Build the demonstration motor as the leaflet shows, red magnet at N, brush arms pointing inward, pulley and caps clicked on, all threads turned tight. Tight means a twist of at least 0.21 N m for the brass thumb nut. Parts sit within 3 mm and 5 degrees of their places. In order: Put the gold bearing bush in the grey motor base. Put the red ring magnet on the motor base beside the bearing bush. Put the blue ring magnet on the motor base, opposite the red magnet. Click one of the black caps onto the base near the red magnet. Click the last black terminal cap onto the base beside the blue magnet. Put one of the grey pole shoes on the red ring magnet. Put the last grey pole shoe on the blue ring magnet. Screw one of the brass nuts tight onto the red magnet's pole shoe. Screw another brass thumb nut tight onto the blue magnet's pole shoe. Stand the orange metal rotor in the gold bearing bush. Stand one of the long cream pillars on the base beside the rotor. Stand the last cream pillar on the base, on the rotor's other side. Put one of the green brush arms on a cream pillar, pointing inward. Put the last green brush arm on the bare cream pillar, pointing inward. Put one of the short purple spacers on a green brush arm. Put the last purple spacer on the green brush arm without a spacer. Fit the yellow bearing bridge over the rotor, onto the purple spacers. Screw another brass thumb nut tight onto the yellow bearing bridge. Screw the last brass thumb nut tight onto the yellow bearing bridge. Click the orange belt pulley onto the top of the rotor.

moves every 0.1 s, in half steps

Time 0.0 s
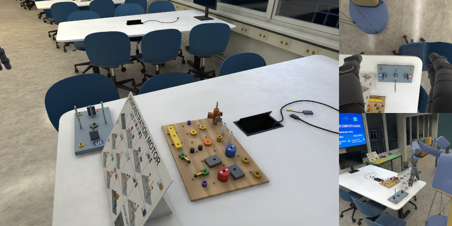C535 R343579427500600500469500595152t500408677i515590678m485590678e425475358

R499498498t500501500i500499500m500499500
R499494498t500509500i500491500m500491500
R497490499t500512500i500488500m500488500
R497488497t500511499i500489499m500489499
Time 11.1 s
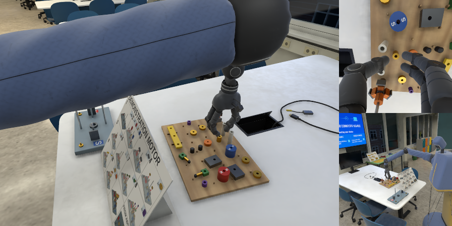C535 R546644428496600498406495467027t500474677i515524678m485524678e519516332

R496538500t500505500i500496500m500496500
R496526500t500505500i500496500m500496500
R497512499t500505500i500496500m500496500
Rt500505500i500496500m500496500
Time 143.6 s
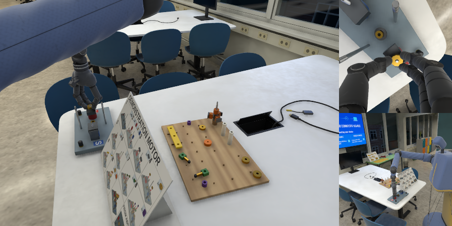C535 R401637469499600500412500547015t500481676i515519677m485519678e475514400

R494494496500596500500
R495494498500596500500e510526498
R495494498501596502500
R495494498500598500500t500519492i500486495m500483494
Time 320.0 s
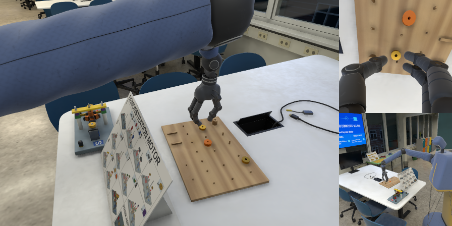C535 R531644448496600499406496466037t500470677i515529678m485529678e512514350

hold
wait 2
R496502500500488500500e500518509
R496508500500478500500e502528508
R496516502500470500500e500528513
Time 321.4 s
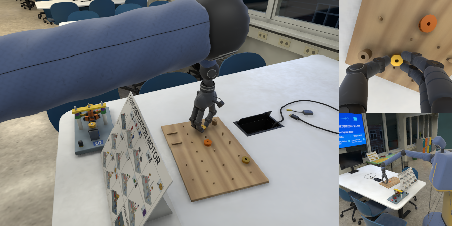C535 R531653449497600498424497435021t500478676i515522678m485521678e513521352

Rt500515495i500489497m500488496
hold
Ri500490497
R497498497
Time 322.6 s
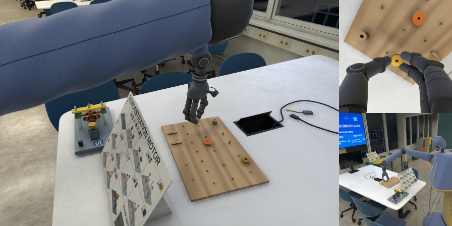C535 R520641450498600498438497422019t500479676i515521678m485520678e512513351

R402454507498464501500
R398456507500462500500
R395458506500462500500
R392462505498464501500
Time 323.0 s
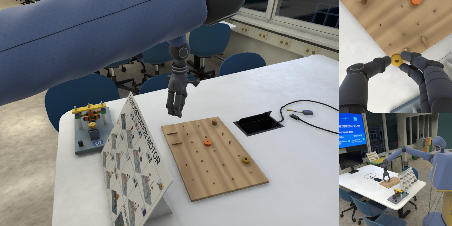C535 R500633451499600497461497408019t500479676i515521678m485520678e509505353

R393464507498464501500e477470531
R391466508498464501500e475470531
R393466507499466503500e475472531
R391468506499466503500
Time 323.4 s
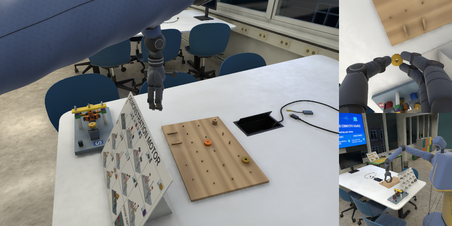C535 R478626453500600497485497401019t500479676i515521678m485520678e504497358

R390468509500464500500
R391470508500464500500
R391472506498464501500
R391474506499464503500e463478544
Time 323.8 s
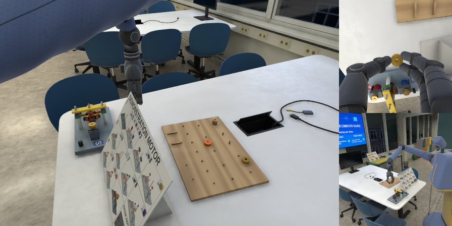C535 R456620455501600497511497401019t500479676i515521678m485520678e497492366

R389476507499464503500e459476545
R393478507500464500500e457478546
R396482508500464500500e457484546
R404486507500464500500e460488543
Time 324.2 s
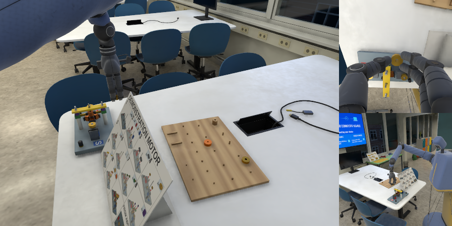C535 R433616456501600497537497407019t500479676i515521678m485520678e488486376

R420490504501468502500e466492536
R437496502499474503500
R457502502498480501500
R472506502500486500500
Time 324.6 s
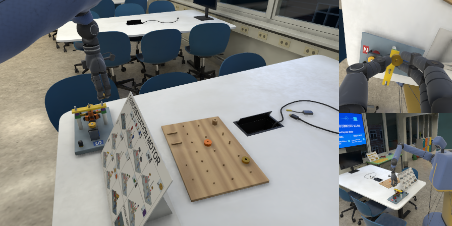C535 R420616457502600497555496417019t500479676i515521678m485520678e481484383

R485504500
hold
hold
hold
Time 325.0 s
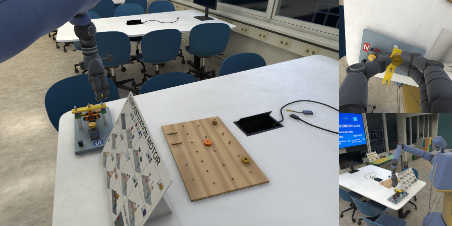C535 R418616457502600497557497418019t500479676i515521678m485520678e480485384

hold
hold
hold
R499498498
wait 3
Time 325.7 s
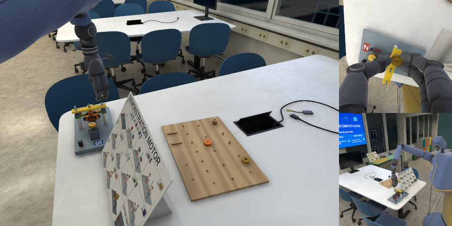C535 R419617457501600497557497418019t500479676i515521678m485520678e481485384

R497510499
R497520497
R497518497
R497508499
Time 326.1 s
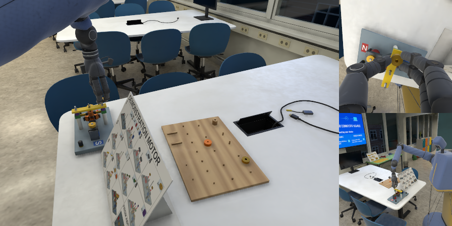C535 R419620457501600497557497418019t500479676i515521678m485520678e481487385

R497504499
R497504499
hold
hold
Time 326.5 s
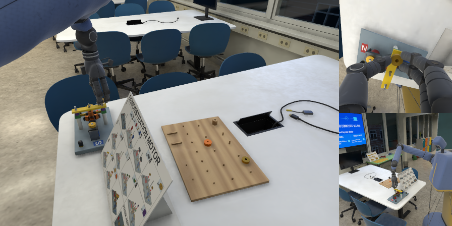C535 R419621457501600497557497418019t500479676i515521678m485520678e481488385

R497498499
hold
R497500499t500516494i500487496m500487496
R499508498503500501500t500518492i500485494m500486495
R500514500506506504500t500519492i500484494m500484495
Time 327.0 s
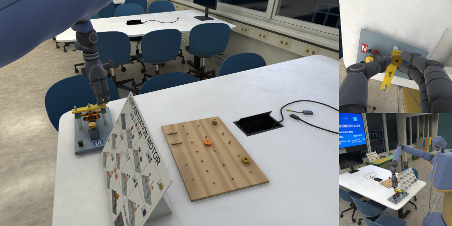C535 R419623457501600498557498418018t500480676i515520677m485520678e482488385

R502510499506536504500
R502502499503570501500t500517493i500486495m500486495e517526494
R502500499500588500500t500519492m500486495
R502500499500592500500
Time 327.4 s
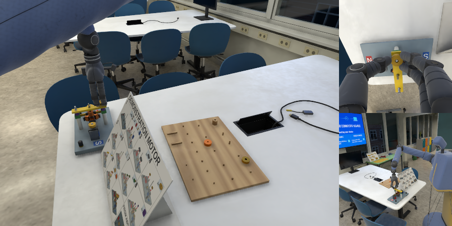C535 R419624457500600500511500401018t500479676i515520677m485520678e485493383

R501500497500594500500e514528498
R501498497500594500500
R501498497500592500500
R500500496500592500500e511528499
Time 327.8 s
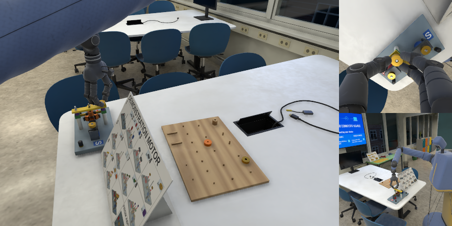C535 R420624457499600500448500415018t500479676i515520677m485520678e488499383

R500498496500594500500
R500498496500594500500e502502499
R499500494500592500500e496486500
R499498494500592500500i500486495m500485495
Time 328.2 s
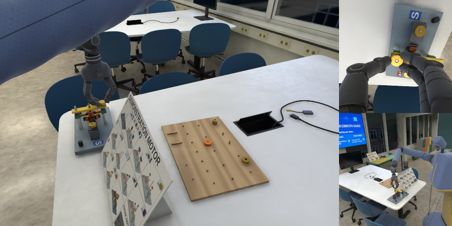C535 R420624457500600501406500466017t500479676i515519677m485520678e489499382

R499498494498592501500e506518499
R499500494498592501500
R497498495500594500500e496496502
R497498493500592500500e494486501
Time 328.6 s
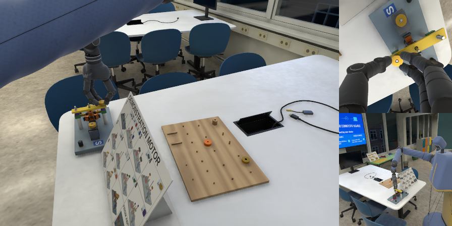C535 R420624456500600500405500531017t500481675i515520677m485520678e490501382

R495498494500592500500e498500501
R496498495498592501500m500484494e505520502
R497498497498592501500e503510501
R495498498500594500500t500514495i500490497m500487496e495490503
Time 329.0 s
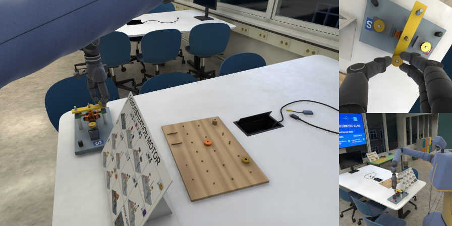C535 R420624456499600500445500583016t500481675i515519677m485520678e489501382

R495498498500592500500t500505499i500496499m500496499e496494502
R495498498500590500500t500499500i500501500m500501500
R495498498500592500500t500498500i500502500m500502500e509526500
R497500497500586500500t500497500i500503500m500503500
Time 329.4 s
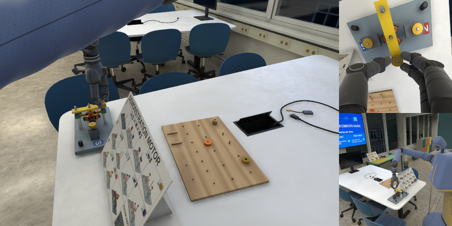C535 R419624455500600500507500600021t500478676i515521677m485523678e489502382

R497498499500556500500t500496500i500504500m500503500
hold
hold
Ri500501499
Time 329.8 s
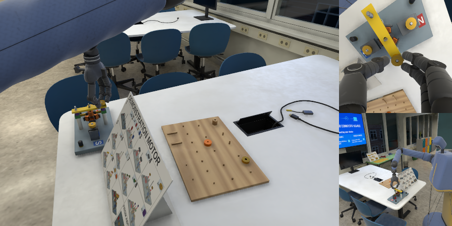C535 R419624455500600500524500597027t500475676i515525678m485525679e490504382

R496498500500494500500
R496496500500460500500i500499500e497486499
R498496501500424500500m500501500
R500496500500404500500t500499500i500500501
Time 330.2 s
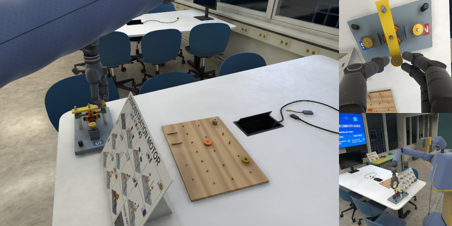C535 R419624456500600500488500599027t500475676i515524677m485526679e489501382

R500498500500400500500t500498501i500501501e493480499
R500498500500400500500
R501496502501400497500i500501500e489476501
R501496502501400497500t500499500
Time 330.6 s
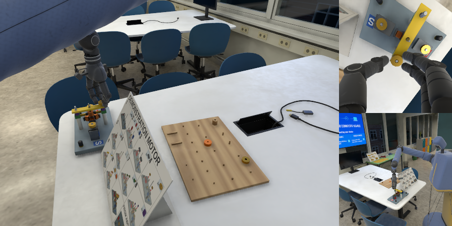C535 R420624456500600500425500566030t500473677i515525678m485526679e487496382

R498496501500402500500e487476501
R498498501500400500500
R499498503500400500500e485476505
R499498503499400498500
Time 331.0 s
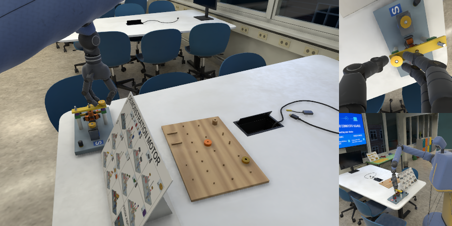C535 R420624456499600500400499500031t500472677i515526678m485526679e485491383

R497496503501400497500
R496498502500400500500e484476503
R496496502500402500500
R496496502500400500500
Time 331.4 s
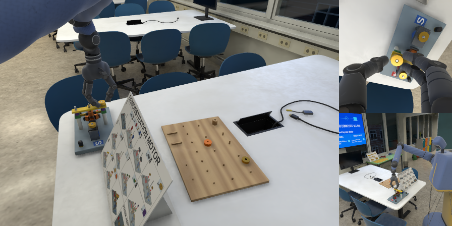C535 R420624457500600500425499434031t500472677i515526678m485526679e481485383

R496498500502400499500e480474505
R496498502502400499500
R494496501499400498500
R494498501499402498500e477476506
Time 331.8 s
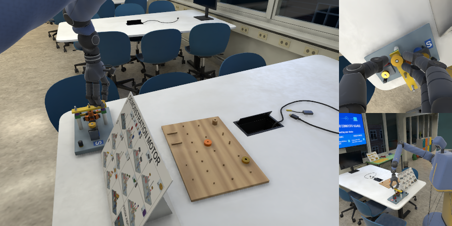C535 R419624457500600499488499401031t500472677i515526678m485526679e476479384

R494496501500402500500
R495496498500400500500e478472504
R497496497500400500500
R495498498500402500500e474472505
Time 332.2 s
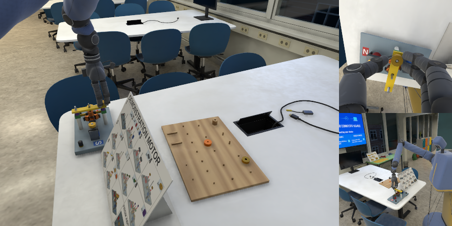C535 R419624457500600499557500418031t500472677i515526678m485526679e471472385

R495498498500402500500
R497496497502400499500
R497496497502400499500e473474504
R497498497500400500500
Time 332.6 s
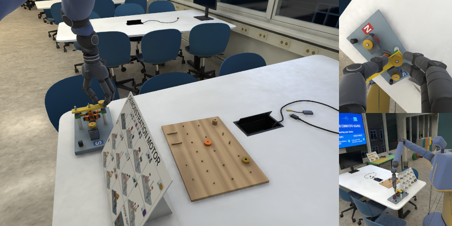C535 R418624457500600500597500475031t500472677i515526678m485526679e465466386

R497498497499402498500
R498498496500400500500e467476504
R497496495500404500500t500505500i500496500m500495499
R497496495500416500500m500494499e508508498
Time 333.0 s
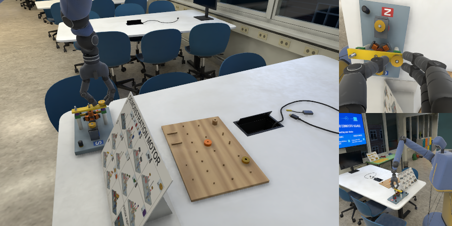C535 R418623456500600500590500544027t500475677i515524678m485524678e457459386

R499496498500436500500t500505500i500496500m500494500e547540496
R502500499500464500500t500505500i500496500m500499500e545540497
R498500501500486500500t500503499i500499500m500498499
Rt500511495i500493497m500492496
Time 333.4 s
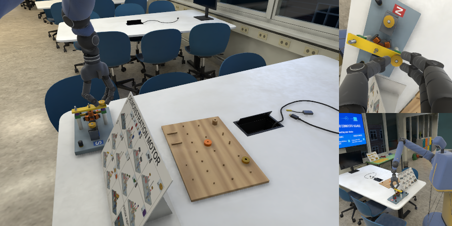C535 R419624456499600500577501564020t500478677i515521678m485521678e464464385

Rt500518492i500488495m500487495
R497496499t500519491i500486494m500485494
Rt500520491i500486495m500483494
R498494501500508500500t500521490i500485494m500482493e513514500
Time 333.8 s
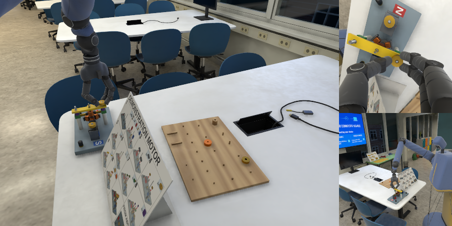C535 R418624456499600500577501564016t500481675i515519676m485520677e463464386

R496494502500540500500t500522490i500484494m500481493e543544498
R496494502500576500500t500523490
R496494502500596500500t500523489i500484494
R496494502500598500500
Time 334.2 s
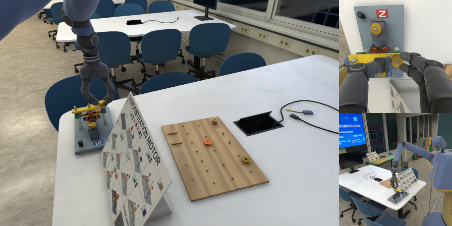C535 R418624456499600500599501515015t500481675i515518677m485520677e471472385

R496494502500598500500
R498496501500598500500
R498494501500598500500e522532499
R498494501500598500500
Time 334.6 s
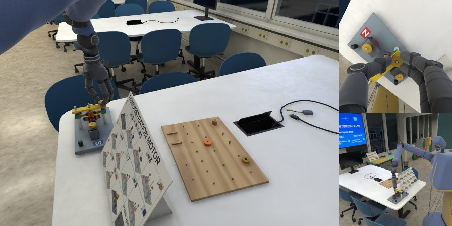C535 R419624457500600500585500447015t500481675i515518677m485520677e476479384

R498494501500596500500
R500496500500598500500e521530497
R500494500500598500500
R499494498500598500500
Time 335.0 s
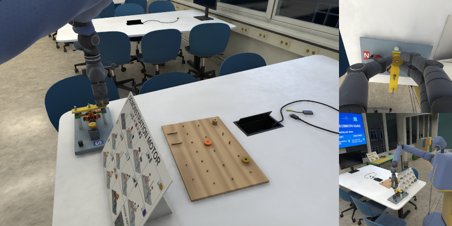C535 R419624457500600499530500405015t500481675i515518677m485520677e480485384

R499496498500598500500e521532497
R499496498500598500500
R499494498500598500500
R499494498500596500500e516528497
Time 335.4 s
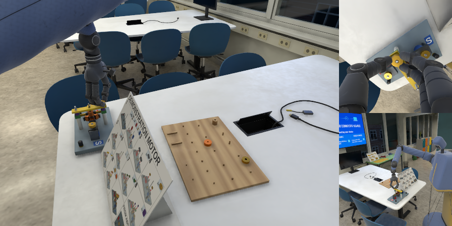C535 R420624457499600499460499408015t500481675i515518677m485519677e485492383

R498496496502592499500
R497496497502590499500e508514498
R497494497500592500500m500480492e504506498
R497494497500594500500
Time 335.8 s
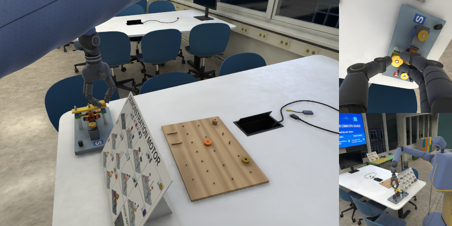C535 R420624457500600500412500453015t500481675i515518677m485519677e486495383

R497496497500598500500e511524499
R497496497500598500500
R497496497500598500500e513526499
R497496497501598502500
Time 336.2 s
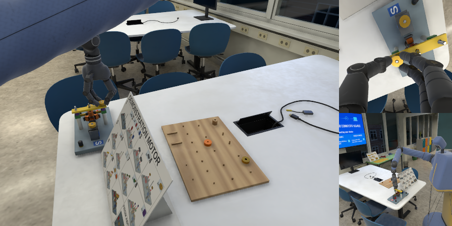C535 R420624456500600500402500521015t500481675i515518677m485519677e489499382

R495496498500596500500e514524496
R495496498500598500500
R495496498500596500500
R495496498500598500500e510522498
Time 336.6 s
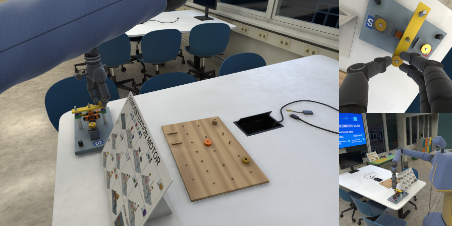C535 R420624456500600500440500580015t500481675i515518677m485519677e491505382

R495496498500598500500
R493496499500598500500t500520491i500486495m500483493
R494496501500596500500t500508497i500494498m500493498e505524502
R494496501500594500500t500499500i500501500m500501500
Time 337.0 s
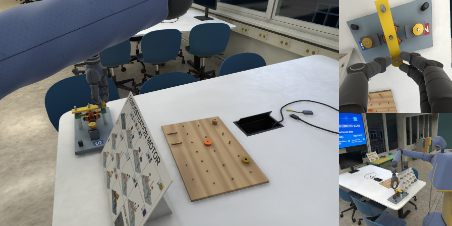C535 R419624456500600500506500600017t500480676i515518677m485520677e492509382

R496496500500566500500t500498500i500502500m500502500e504506498
R497496499500530500500t500498500i500503500m500503500e499490498
Rt500497500i500504500m500503500
hold
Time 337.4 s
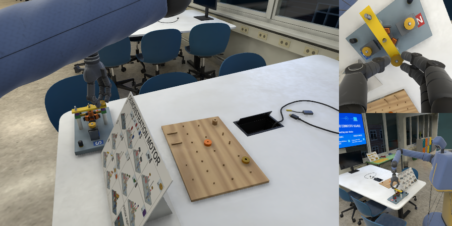C535 R419624456500600500527500596024t500477676i515522677m485523678e491508383

hold
Rt500498500i500502500m500501500
R497498499500498500500t500498500i500502501m500501500
R497496499500468500500t500498500m500502500
